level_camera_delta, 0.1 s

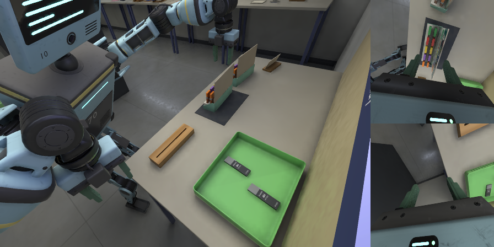R -222 362 170, 0 100 -1, 75 1 66, 70. L 118 361 717, -1 100 1, 80 1 -60, 57. Base. Camera 582, -10 72 69, 99 13 0

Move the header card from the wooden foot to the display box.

R500500500 L490476532499500499513 B500500500
